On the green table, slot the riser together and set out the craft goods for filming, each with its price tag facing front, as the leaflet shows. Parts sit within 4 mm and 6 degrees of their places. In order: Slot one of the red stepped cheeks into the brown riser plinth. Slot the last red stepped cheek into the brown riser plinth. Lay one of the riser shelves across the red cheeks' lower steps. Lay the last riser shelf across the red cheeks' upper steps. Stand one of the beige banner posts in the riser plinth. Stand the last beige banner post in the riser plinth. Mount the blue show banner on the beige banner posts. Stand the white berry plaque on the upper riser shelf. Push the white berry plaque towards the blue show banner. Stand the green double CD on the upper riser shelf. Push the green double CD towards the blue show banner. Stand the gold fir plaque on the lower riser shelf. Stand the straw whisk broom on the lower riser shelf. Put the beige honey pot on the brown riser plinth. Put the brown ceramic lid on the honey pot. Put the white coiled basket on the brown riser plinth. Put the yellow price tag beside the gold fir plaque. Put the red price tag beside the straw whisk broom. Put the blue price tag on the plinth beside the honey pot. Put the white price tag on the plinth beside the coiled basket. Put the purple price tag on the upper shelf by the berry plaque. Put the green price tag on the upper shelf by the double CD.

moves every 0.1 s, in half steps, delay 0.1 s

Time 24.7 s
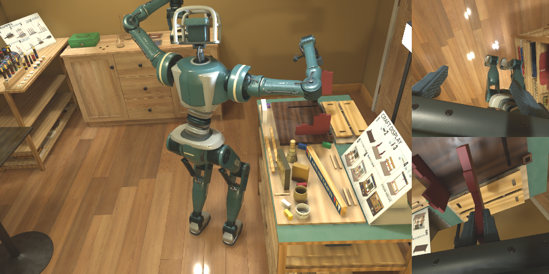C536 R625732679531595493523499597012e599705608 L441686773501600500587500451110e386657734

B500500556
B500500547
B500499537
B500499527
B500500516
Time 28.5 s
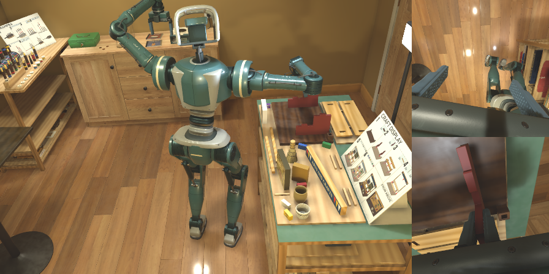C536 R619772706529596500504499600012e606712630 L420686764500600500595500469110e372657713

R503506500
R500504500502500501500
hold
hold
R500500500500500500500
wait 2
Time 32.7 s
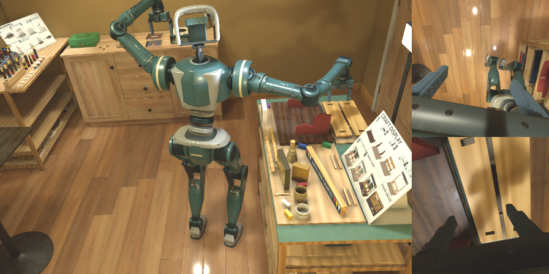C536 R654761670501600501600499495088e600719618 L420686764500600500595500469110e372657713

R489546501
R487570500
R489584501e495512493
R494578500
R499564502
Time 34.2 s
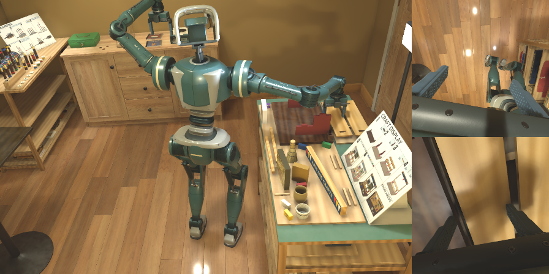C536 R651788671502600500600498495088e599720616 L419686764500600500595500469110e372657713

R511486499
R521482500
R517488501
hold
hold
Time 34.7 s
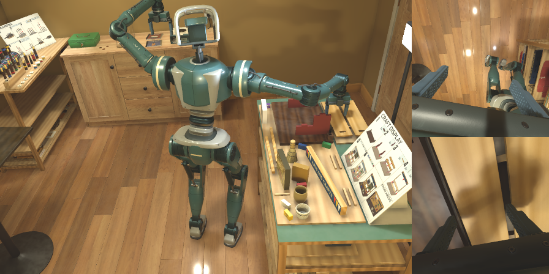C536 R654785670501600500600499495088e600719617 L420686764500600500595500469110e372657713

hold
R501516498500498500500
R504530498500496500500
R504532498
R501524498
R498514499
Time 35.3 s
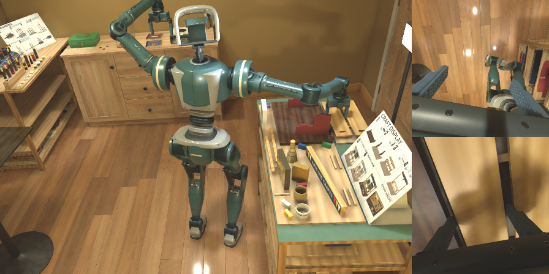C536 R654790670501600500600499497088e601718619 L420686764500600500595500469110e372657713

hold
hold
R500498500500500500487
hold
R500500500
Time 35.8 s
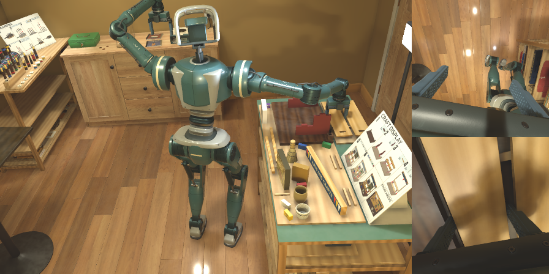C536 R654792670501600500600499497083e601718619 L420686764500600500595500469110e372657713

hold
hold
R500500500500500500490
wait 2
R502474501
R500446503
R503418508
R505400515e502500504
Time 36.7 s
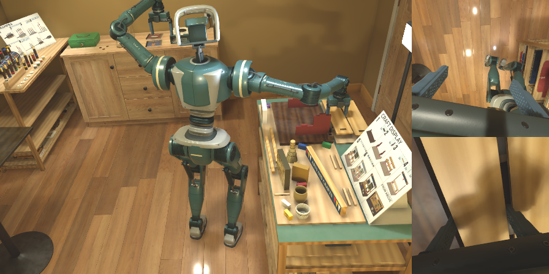C536 R654786671501600501600499497082e600718618 L420686764500600500595500469110e372657713

R502394525e507496514
R495396533e510488519
R474406536e510490519
R451418532
R428434523
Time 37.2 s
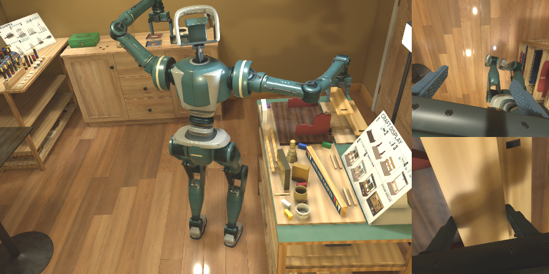C536 R652759677501600501600499497082e602717621 L420686764500600500595500469110e372657713

R407452513500500500500
R395468503
R393482493e477504459
R391496486e470492448
R391508480e466484445
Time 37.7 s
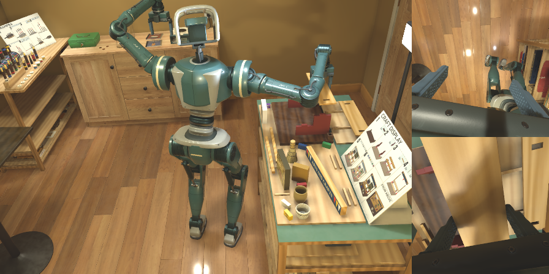C536 R628747680502600501600498497082e598719615 L420686764500600500595500469110e372657713

R396524477e460478439
R409540475500502503500e457470445
R433558477
R460570482
R489574488
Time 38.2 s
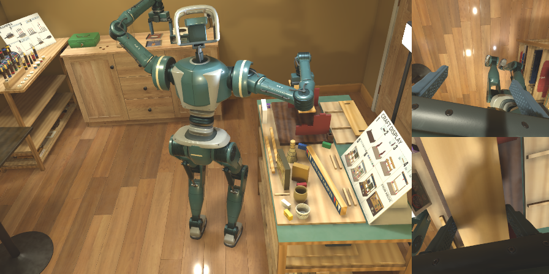C536 R604755674502600501600499496082e588714600 L419686764500600500595500469110e372657713

R508572494
R510558498
R506542500
R502522501e502504501
hold
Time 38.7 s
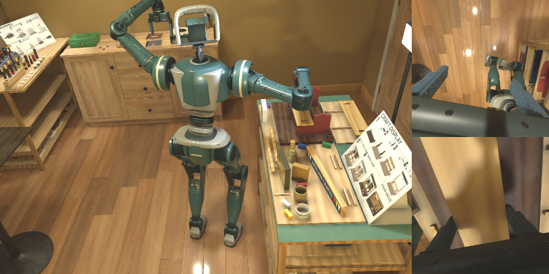C536 R603772672501600501600499496082e586712598 L420686764500600500595500469110e372657713

R500498500
hold
hold
R503502500
R506506500
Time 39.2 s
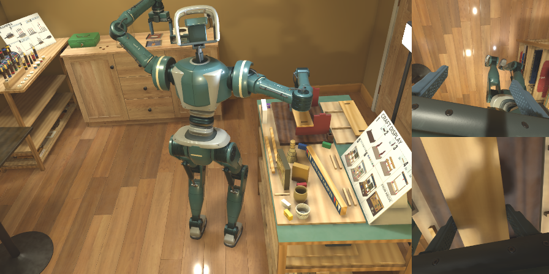C536 R604773672501600501600499496082e586713598 L420686764500600500595500469110e372657713

R504508501
R502510501
R500510500
R500510500
R500510500
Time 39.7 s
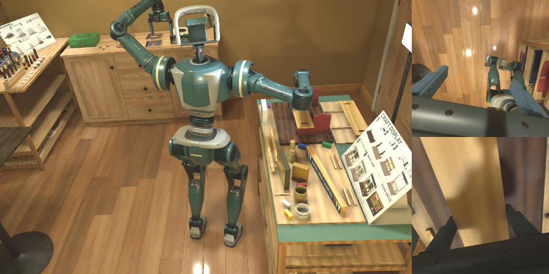C536 R604776672501600501600499496082e586712599 L420686764500600500595500469110e372657713

R500508500
R500504500
hold
hold
R500502500500500500511
hold
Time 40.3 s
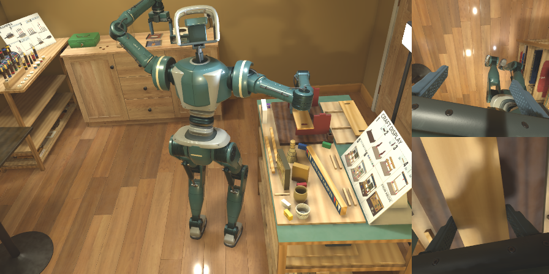C536 R604777672500600501600500496083e587712599 L420686764500600500595500469110e372657713

hold
hold
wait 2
R501474498
R506446500e495508496
R524428500
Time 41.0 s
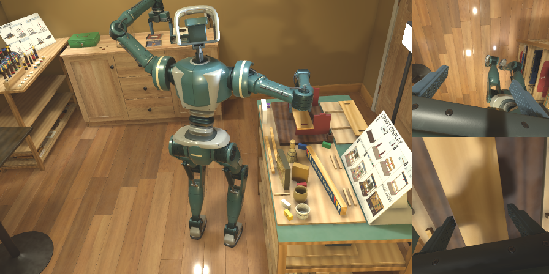C536 R605774672501600501600499496093e586712599 L420686764500600500595500469110e372657713

R545422499
R569424499
R586432498500500500495e526498528
R596442495e530500533
R602450495e531498537
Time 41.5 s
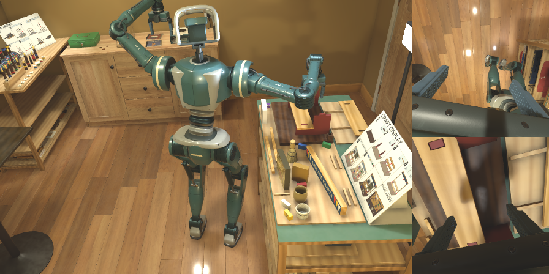C536 R621754672500600501600500496088e590713602 L420686764500600500595500469110e372657713

R606458493e535494546
R609470493
R613482491
R613494491
R614510492
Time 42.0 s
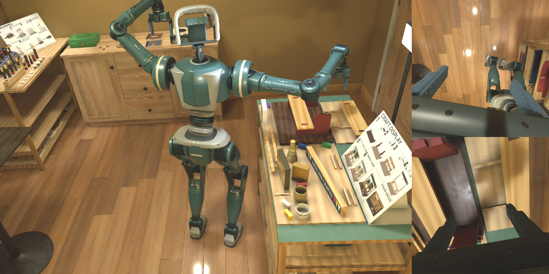C536 R650745670499600501600501496088e599711615 L420686764500600501595500469110e372657713

R611528493
R600546494
R583560495
R559560495
R537550497
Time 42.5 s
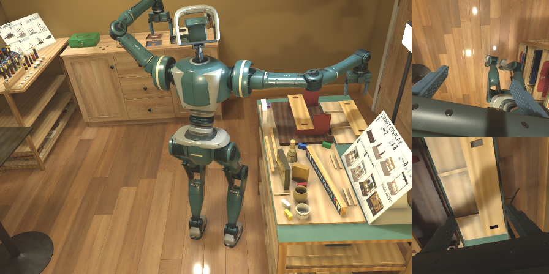C536 R675756669499600501600501496088e607710635 L420686764500600501595500469110e372657713

R515528497
R504510498
hold
hold
R502526501
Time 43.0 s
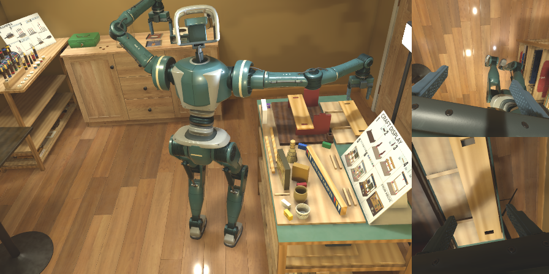C536 R678761669500600501600500496088e608710640 L420686764500600500595500469110e372657713

R502556501
R503580500500502500500
R501592498
R500586500
R500570500
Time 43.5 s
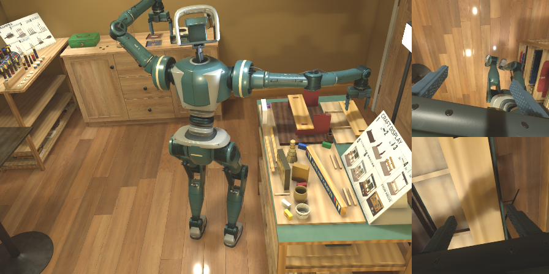C536 R678779669500600501600500495088e608713641 L420686764500600500595500469110e372657713

R501552498
R500540500
R500530500
R500522500
R500512500
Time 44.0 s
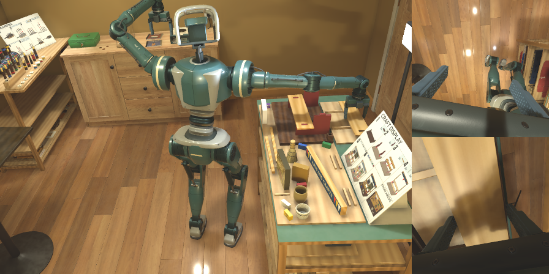C536 R678792669500600501600500495088e608718645 L420686764500600500595500469110e372657713

R500504500
hold
R500500500500500500487
hold
hold
hold
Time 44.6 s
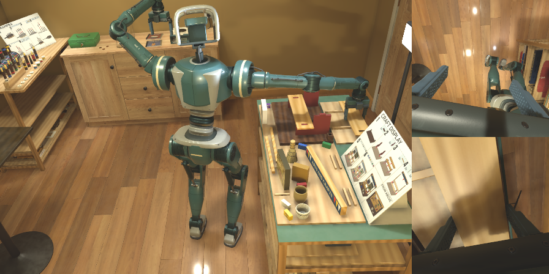C536 R678793668500600501600500495083e608719646 L420686764500600500595500469110e372657713

hold
hold
R497476500500500500490
R492452501
R480426499
R466414500
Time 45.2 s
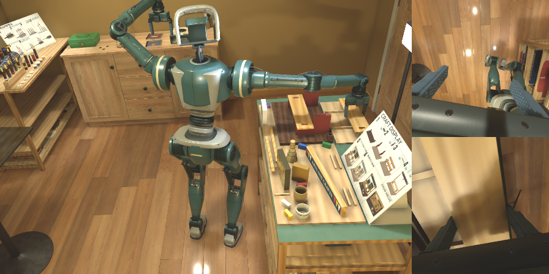C536 R677786669501600501600500495082e608716642 L420686764500600500595500469110e372657713

R456408499
R451410502
R442414503e478490442 Le502500501
R435418505
R428426504
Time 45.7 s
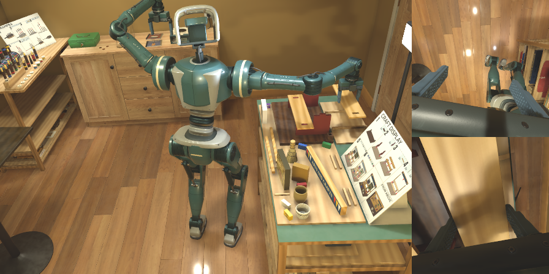C536 R664762669501600501600499495082e603709624 L420686764500600500595500469110e372657713

R420436505
R410450507
R404466507e474500457
R404490507e473504458
R408514509e473504461
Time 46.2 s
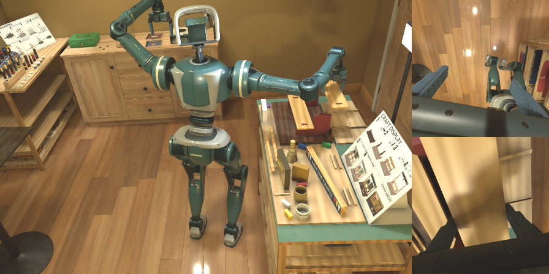C536 R641748670502600501600498495082e596708611 L420686764500600500595500469110e372657713

R424530509
R444540507
R468540504
R486534501
R494518500
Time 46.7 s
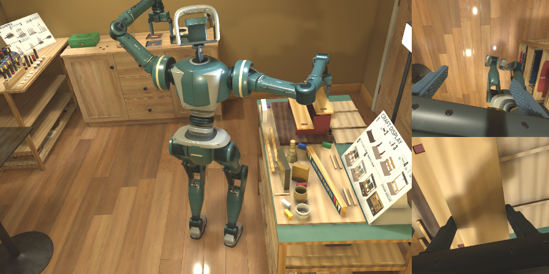C536 R626756671501600501600499495082e591708604 L420686764500600500595500469110e372657713

R497506500
hold
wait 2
R502504501
R500508503
R499510502
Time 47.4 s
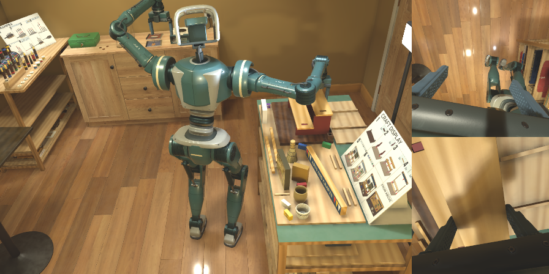C536 R626759671500600501600500495082e591707603 L420686764500600500595500469110e372657713

R499510502
R500510500
R500510500
R500510500
R498510499
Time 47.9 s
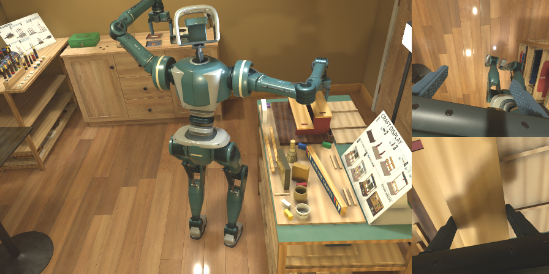C536 R626762672500600501600500495082e591707603 L420686764500600500595500469110e372657713

R498506499
hold
hold
R500500500
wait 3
R500500500500500500511
hold
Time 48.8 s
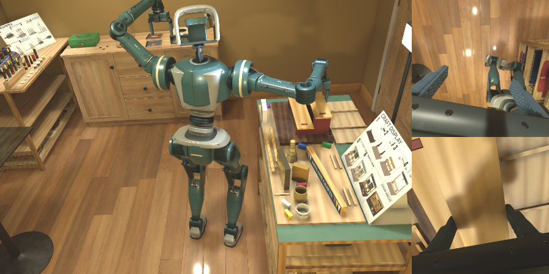C536 R626762671500600501600500495082e591707603 L420686764500600500595500469110e372657713

hold
hold
hold
hold
R500482500
R496464502498498499500
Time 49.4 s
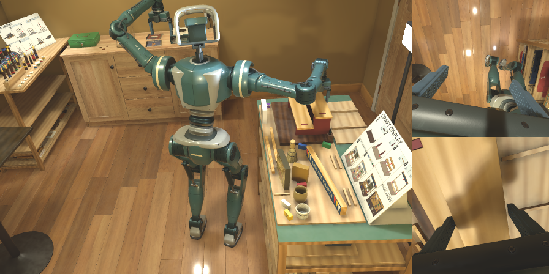C536 R626762671500600501600500495093e591707603 L420686764500600500595500469110e372657713

R477458515497490495500
R451462532495482490500
R427470551490476487500
R411480564485470484460e540504552
R406492570480464483460e555512581
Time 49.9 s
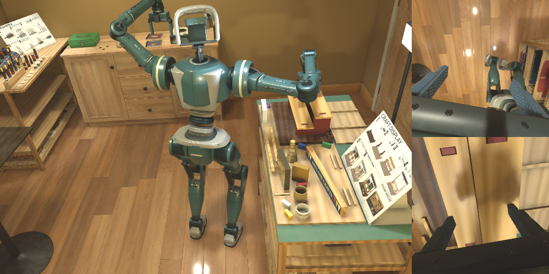C536 R613752679509600496599491510093e593706606 L420686764500600501595500469110e372657713

R409504570479460482460
R412514569476458482460
R416522565475460484460
R425522554478464486461
R435522545479470490500e515502624 Le502500501
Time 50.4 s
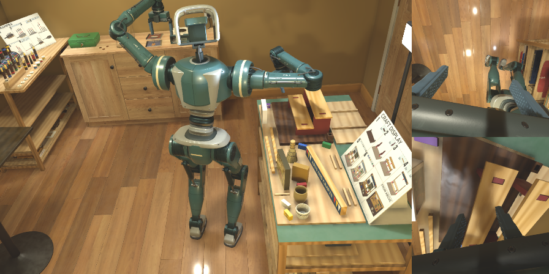C536 R589755697530594482586482548048e607710636 L420686764500600501595500469110e372657713

R441520539478472492500e504478622 Le502500501
R431518544475468489500e490464641
R416520549468464488500e467464671
R402512550467466490500e440454681
R393502548470470492500e411438671
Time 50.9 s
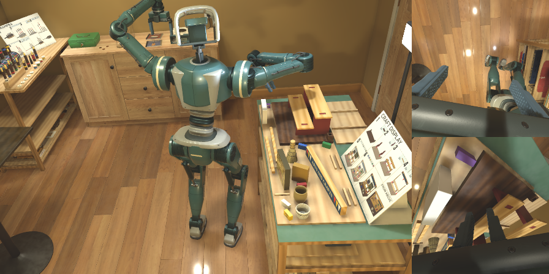C536 R569760709546584471566489575023e606706675 L420686764500600501595500469110e372657713

R400496543477478493500e403430638
R415492538486486498500e407434597
R448494524494494500500e440458551
Re479484516
hold
